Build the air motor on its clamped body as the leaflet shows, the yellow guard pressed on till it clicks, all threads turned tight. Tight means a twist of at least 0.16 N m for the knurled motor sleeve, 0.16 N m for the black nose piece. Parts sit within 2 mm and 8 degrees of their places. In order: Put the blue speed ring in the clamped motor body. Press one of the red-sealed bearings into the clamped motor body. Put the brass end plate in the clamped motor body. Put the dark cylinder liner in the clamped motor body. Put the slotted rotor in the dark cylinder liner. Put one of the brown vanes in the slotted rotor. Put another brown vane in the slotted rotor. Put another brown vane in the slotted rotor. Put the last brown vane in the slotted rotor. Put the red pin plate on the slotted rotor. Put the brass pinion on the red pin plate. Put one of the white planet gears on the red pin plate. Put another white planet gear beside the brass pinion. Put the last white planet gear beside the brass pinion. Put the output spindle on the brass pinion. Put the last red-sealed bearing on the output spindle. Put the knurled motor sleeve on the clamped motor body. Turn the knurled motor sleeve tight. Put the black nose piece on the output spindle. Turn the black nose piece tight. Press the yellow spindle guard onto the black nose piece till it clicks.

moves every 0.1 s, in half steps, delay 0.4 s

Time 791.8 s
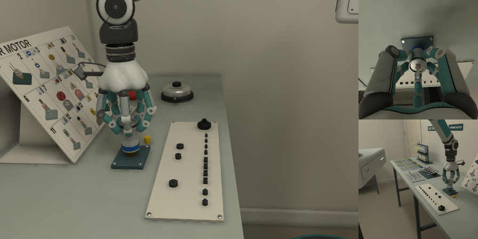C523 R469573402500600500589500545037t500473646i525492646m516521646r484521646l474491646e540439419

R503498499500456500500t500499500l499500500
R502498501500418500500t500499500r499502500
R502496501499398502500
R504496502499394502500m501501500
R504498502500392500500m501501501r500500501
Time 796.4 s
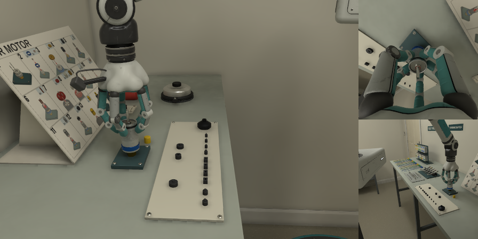C523 R469573402500600500525500597032t500475645i521488645m517516645r490522646l476497645e540439419

Ri501500500m500501500r499500500
Rt500499500m500501500r499500500l499500500
Ri501501500r499500500
Rt500498500i502501500m500502500r498501500l498499500
hold
Rl499500500
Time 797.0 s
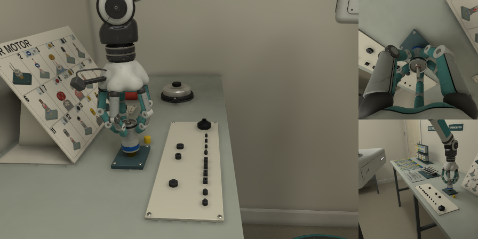C523 R469573402500600500525500597036t500473646i523487646m519517646r490523646l474497646e540439419

Rt500501500
R503492499
R503476499t500501500i501501500m500502500r497501500l499498500
R502458501t500499500i503502500m500504500r496501500l499496500
R502440501t500498501i503502501m499504501l499496501
R504436502i503502501r497500501l499497501
R504446502m499502501l499498501
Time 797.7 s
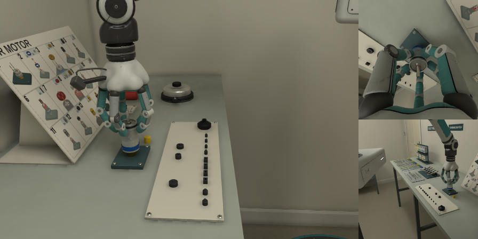C523 R469572402500600500526500597039t500472646i525487646m519519646r488524646l472496646e540438419

R504462502t500499500r498500500
R502480501m500501500l500499500
hold
hold
hold
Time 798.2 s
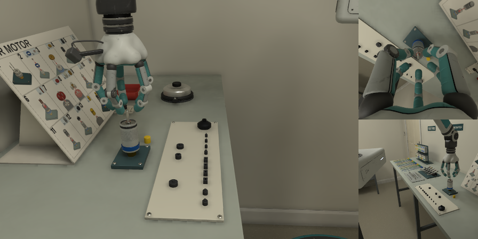C523 R469558402500600500526500597044t500470647i528490647m518524647r483525647l471492647e544430420

R507494504500492500500t500498500i502500500m501501500r499501500l498499500
R511492508500480500500
R522496519500454500500t500499500
R532502529500428500500m500501500
R542508536500410500500
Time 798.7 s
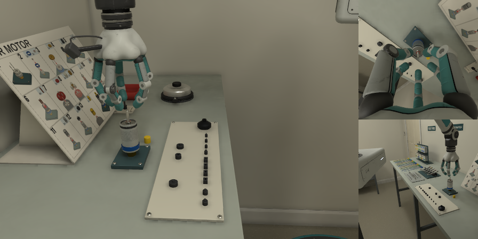C523 R469557402500600500526500597045t500469647i528490647m518525647r482525646l471491647e545429420

R545510538500402500500
R545510538500398500500
R545510538500398500500
R545512538500400500500
R544512537500400500500
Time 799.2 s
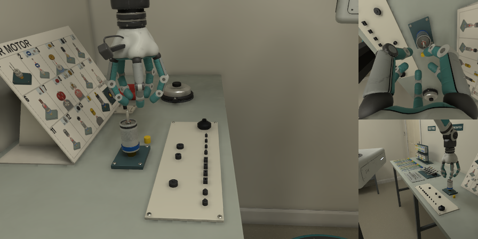C523 R475558408500600501476499597048t500468647i530490647m519526647r481526646l469490647e547424423

R544512537500402500500
R544514537500402500500
R544514537501402498500
R544516537501402498500
R544518537500402500500
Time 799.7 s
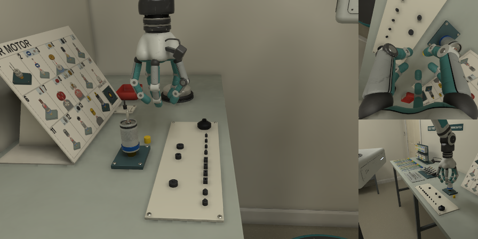C523 R487562418499600500405499531048t500468647i530490647m519526647r481526646l469490647e550419427

R544520537500402500500
R544522537500402500500
R542524536500402500500
R542526536500404500500
R544530537502404501500
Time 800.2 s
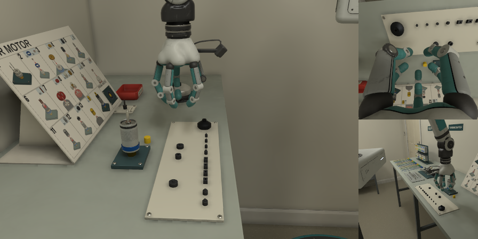C523 R498567428500600500417500444048t500468647i530490647m519526647r481526646l469490647e552417432

R541532533502412501500
R533532527500428500500
R523530517500450500500
R513530509500472500500
R507522504500488500500
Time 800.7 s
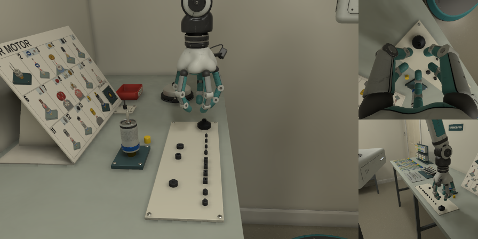C523 R509574438500600500491500400048t500468647i530490647m519526647r481526646l469490647e551418437

R504510502
hold
hold
R502500501
R500514500
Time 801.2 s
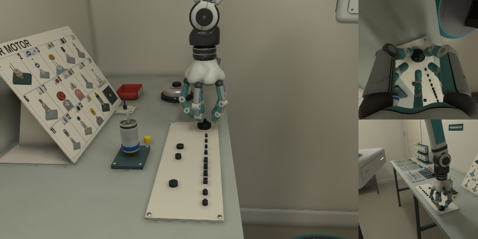C523 R513582441500600500523500403048t500468647i530490647m519526647r481526646l469490647e547423440

R500528500
R500532500
R504526502
R504514502
hold
hold
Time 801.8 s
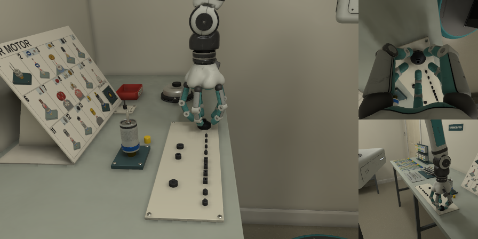C523 R513585441500600500523500403048t500468647i530490647m519526647r481526646l469490647e545426440

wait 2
Rt500504500i497501500m498497500r502498500l503501500
Rt500505500i495502500m497496500r503496500l505501500
Rt500505500m497496500
Rt500505500i495502500m497495500r503496500l505502500
Rt500504500i495501500m497496500r503496500l505502500
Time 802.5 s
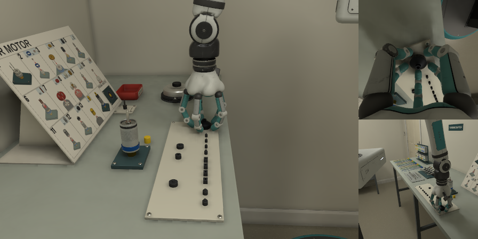C523 R513589441500600500523500403048t500468647i530490647m519526647r481526646l469490647e543429440

Rt500502499i497501499m498497499r501498499l503501499
Rt500506497i491503496m494492496r505492496l509503496
Rt500511495i485505492m490487492r509487492l515505492
R502496501t500512494i483505491m489485491r510486491l517506491
R502492501m490486491
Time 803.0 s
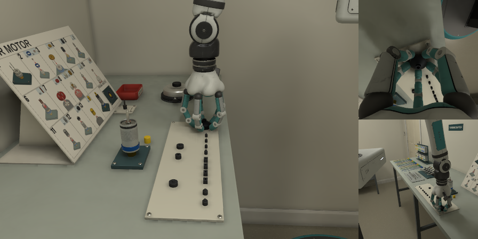C523 R513589441500600500523500403036t500475647i524492647m515521647r485521647l475492647e543429440

R499478497500498500500
R493458492500492500500
R474440477500476500500i485505492
R449430455500454500500
R428428436500438500500
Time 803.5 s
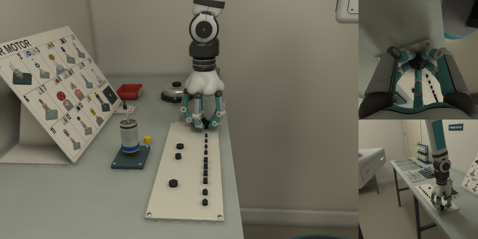C523 R513588441500600500523500403033t500476646i523493646m514519646r486520646l477492646e543428440

R418432424500428500500
R413438421500422500500
R413444421500422500500
R415450422497424501500
R419456427497426501500
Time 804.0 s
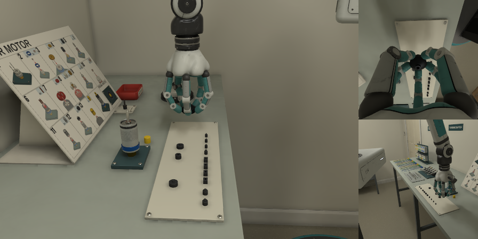C523 R500572430500600500557500418032t500476646i523493646m514519646r486520645l477492646e549420434

R428466436499434502500
R443480449500448500500
R464494465500466500500
R482504483499482502500
R494506494499492502500
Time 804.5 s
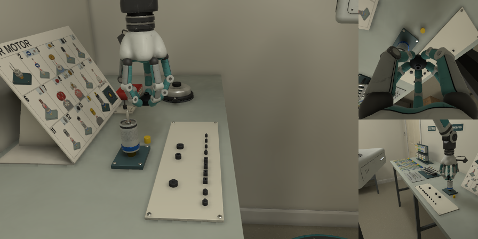C523 R477559409500600500597500474032t500476646i522493646m514519646r486520645l477492646e548423424

R498502499
R503500499
hold
hold
R503500504499500502500
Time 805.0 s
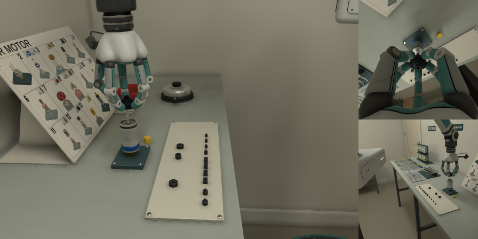C523 R469558403500600500600500497032t500476646i522493646m514519646r486520645l477492646e545429420

R503504504
R504504502499500502500i485506492r508486493
R502502501
R502500501
hold
hold
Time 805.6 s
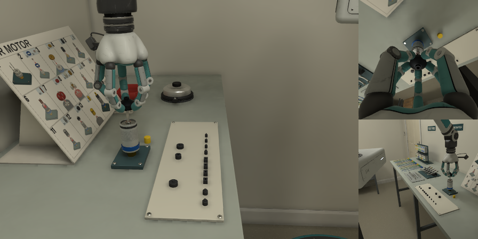C523 R469559403500600500600500497032t500476646i522493646m514519646r486520645l477492646e545429420

hold
R504498502498500499500
R504500502
R504504502
R502506501
R502506501
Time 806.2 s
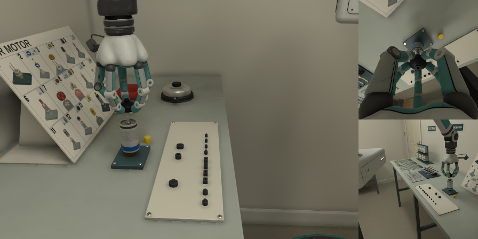C523 R469560403499600500600501497033t500476646i523493646m514520646r485520646l477492646e544430420

R502506501
R503508499
R503508499i485504492r510486492l516507491
R502504501
R502500501500500500500
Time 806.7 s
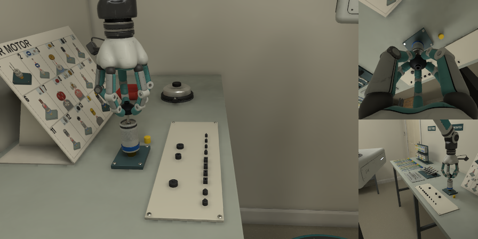C523 R469562403500600499600500497033t500476646i523493646m514520646r485520646l477492646e544431421

hold
hold
R502506501
R504514502
R504516502
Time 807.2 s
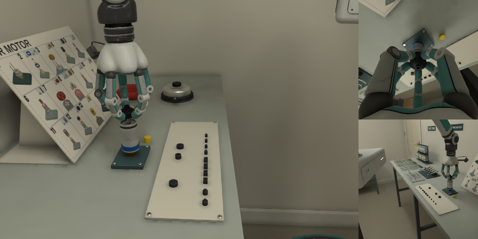C523 R469564402500600499600500497033t500476646i522493646m514519646r486520646l477492646e543432420

R502510501
hold
R504500502
hold
hold
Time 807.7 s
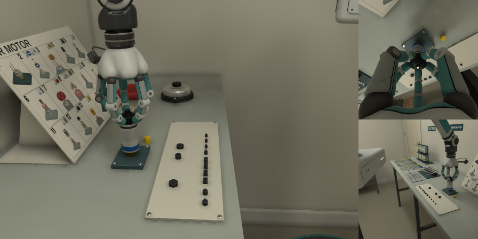C523 R469567402500600499600500497033t500476646i522493646m514519646r486520646l476492646e542434420

R504500500500542500500
R504500500503584499500
R504498500503602499500i486506493m489488492r508486492
R504498500500606500500
R504500500500606500500
R504500502500606500500
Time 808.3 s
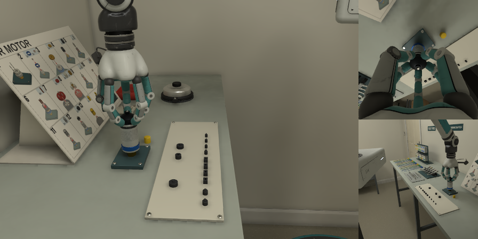C523 R469567402500600499597500477032t500476646i522492646m514519646r486520646l476492646e542435420

R502498501500606500500
R502498501500608500500
R502500501500608500500
R502500501500606500500
R502498501500606500500
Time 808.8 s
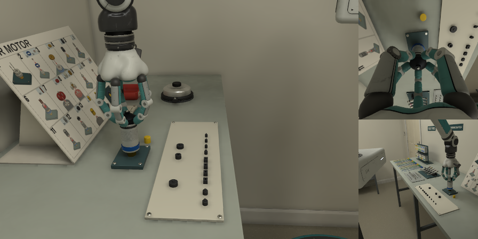C523 R469567402500600500536500407033t500476646i522493646m514520646r485520646l477492646e542435420

R502498501500608500500
R502500501500608500500
R504498502500606500500
R504498502500606500500
R504500502500606500500
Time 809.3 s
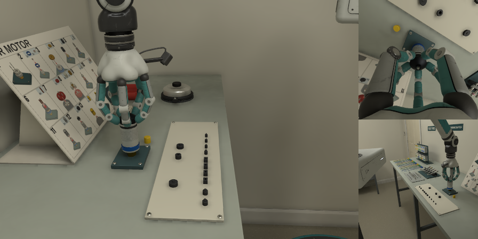C523 R469567402500600500442500418033t500476646i523493646m514520646r486520646l477492646e542435420

R504498502500608500500
R504498502500608500500
R504500502500606500500
R504500502500606500500
R504498502500606500500
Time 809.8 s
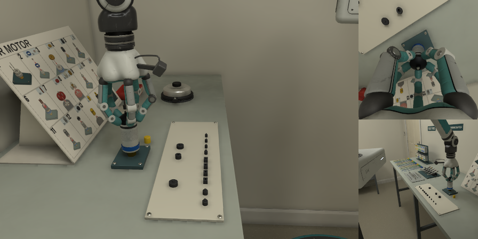C523 R469567402500600500400500502033t500476646i523493646m514520646r486520646l477492646e542435420

R504498502500608500500
R504500502500608500500
R504500502500606500500
R504498502500606500500
R504498502500608500500
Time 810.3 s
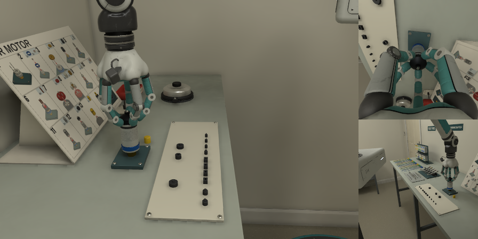C523 R469567402500600500447500585033t500476646i523493646m514520646r486520646l477492646e542435420

R504500502500608500500
R504500502500606500500
R504498502500606500500
R504498502500584500500
R504498500500542500500
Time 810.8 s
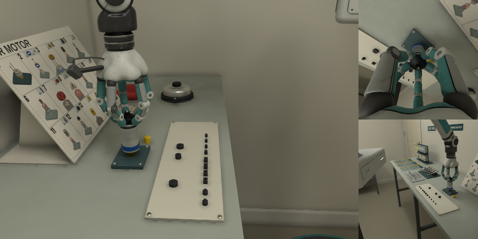C523 R468567402500600500532500595033t500476646i523493646m514520646r486520646l477492646e542435420

hold
hold
Rt500508496i489503494m492490494r507489494l512504494
Rt500503499i496501498m497497498r502496498l504502498
Rt500499500i501500500m500501500r500501500l499500500
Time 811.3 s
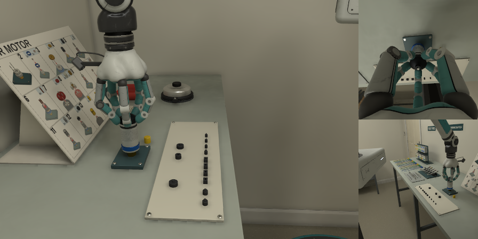C523 R469567402500600500589500545033t500476646i523493646m514520646r486520646l477492646e542435420

R504500502m500501500
Rm500501500r499501500
Rt500499500i501500500m500501500l499500500
Rt500497500i503499500m502502500r498502500l497500500
Rm502502500
Rm501502500r499501500
Ri502500500m501502500r499501500
R502496501500494500500t500499500
R502496501500456500500i501500500m501501500l499499500
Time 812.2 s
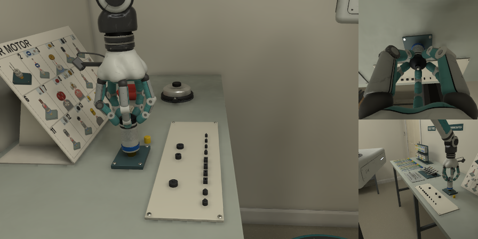C523 R469568402500600500589500546038t500473646i525492646m515522646r484522646l474491646e542435420

R503496499500416500500
R503498499500398500500t500499500i501499500r499501500
R502498501499394502500
R504498502499392502500
R504496502500394500500
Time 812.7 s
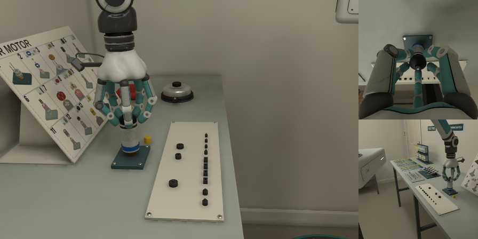C523 R469568402501600500582499557043t500471646i528491646m517524646r483524646l472491646e542435420

R502498501500394500500
R502498501500392500500
R504498502500392500500
R504496502500394500500
R502498501500394500500
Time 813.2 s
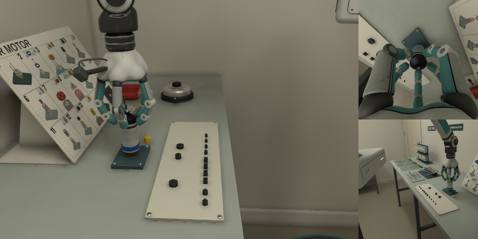C523 R469568402500600500500500600045t500470646i529490646m518524646r482525646l471490646e542435419

R502498501500394500500
R504498502500394500500
R504496502500392500500
R503496499500392500500
R503498499500394500500
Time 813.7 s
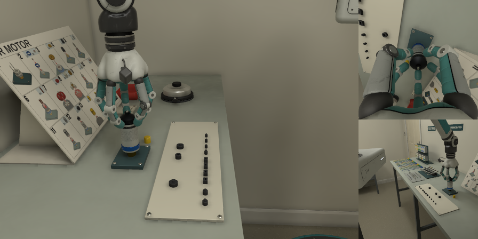C523 R469568402500600500417500555045t500470646i529490646m518524646r482525646l471490646e542435420

R504498502500394500500
R504498502500394500500
R502498501500392500500
R502498501500392500500
R502498501500394500500
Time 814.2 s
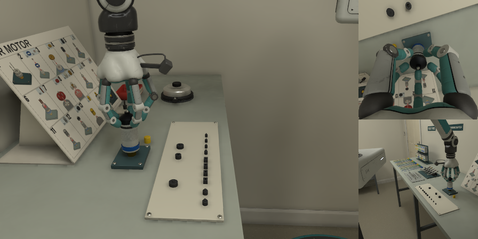C523 R469568402500600500408500461045t500470646i529490646m518524646r482525646l471490646e542435420

R504496502500394500500
R504498500500392500500
R503498499500392500500
R502498501500394500500
R502496501499394502500
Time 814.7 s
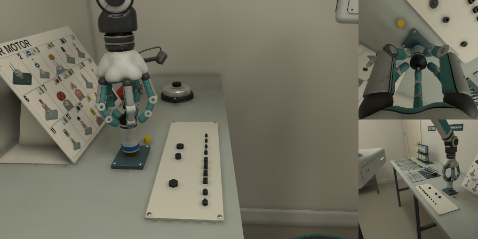C523 R469568402500600500481500402045t500470646i529490646m518524646r482525646l471490646e542435420

R504496502499394502500
R504498502500424500500
R504498502500466500500
hold
hold
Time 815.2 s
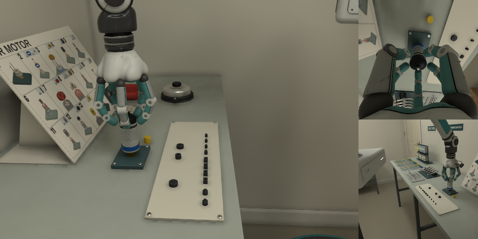C523 R469568402500600500572500430045t500470646i529490646m518524646r482525646l471490646e542435420

R502498501500458500500
R502498501500418500500t500503500i497501500m498497500r502498500l503501500
R503498499500434500500t500504500i496501500
Rm497496500r502497500l504501500
Rt500504500i496501500m497496500r502497500l504501500
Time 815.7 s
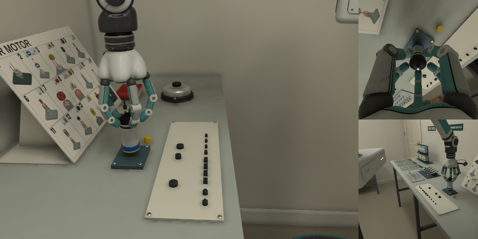C523 R469568402500600500591500459045t500470646i529490646m518524646r482525646l471490646e542435420

Rt500504500i496502500l504502500
Rt500499501m500501500r502497501
R504498502t500502499i497501499m497496498r501498499l503501499
R504498502500504500500t500507496i491503495m493490494r505493495l509503495
R504498502500538500500t500509496i488504494m491488494r507490494l512504494
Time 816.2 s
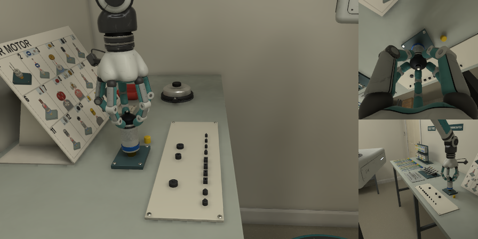C523 R469568402500600500600500498037t500474646i525491646m515521647r484522646l475491646e542435419

R504498502500580500500m492489494r507491495l512504494
R504496502500602500500
R504496502500606500500t500509496i487505493m491488493r507490494l514504493
R504496502500608500500t500511495i485506492m490486492r509488493l516505492
R504496502500608500500t500512494i484506491m489485491l517505491
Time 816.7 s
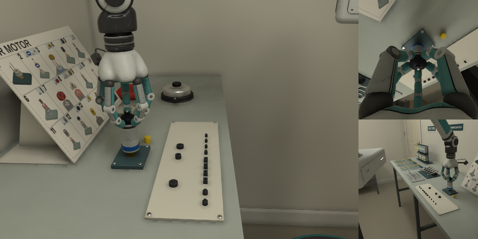C523 R469568402500600500598500479033t500475646i523492646m514520646r485520645l476492646e541435420

R504496502500608500500i485506492
R504496502500606500500
R504496502502606501500t500511495
R504496502502608501500
R504496502500608500500
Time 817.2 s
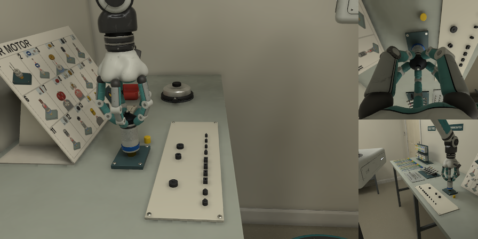C523 R469568402500600500537499407033t500476646i523492646m514520646r485520645l477493646e542435420

R504496502500606500500
R504496502500606500500
R504496502500608500500
R504496502500608500500
R504496502500608500500m488485491r509487493
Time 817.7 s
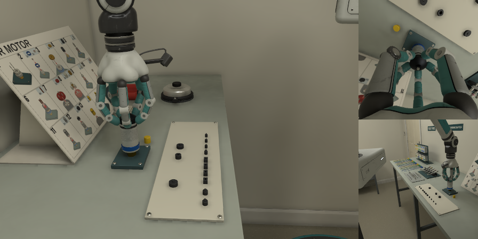C523 R469568402500600500443500418033t500476646i523492646m514520646r485520645l477493646e542435420

R504496502500606500500
R504496502500606500500
R504496502500608500500
R504496502500608500500
R504496502500606500500
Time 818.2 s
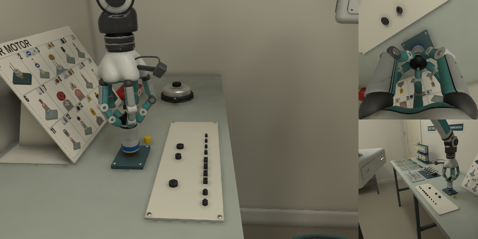C523 R469568402500600500400500502033t500476646i523492646m514520646r485520645l477493646e542435420

R504496502500606500500
R504496502500608500500
R504496502500608500500i485507492m487486490r509488493
R504496502500608500500
R504496502500606500500
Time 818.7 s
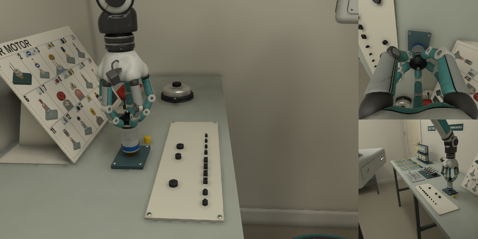C523 R469568402500600500446500584033t500476646i523492646m514520646r486520645l477493646e542435420

R504496502500606500500
R504496502500608500500
R504496502500608500500
R504496502500584500500
R504496500500542500500
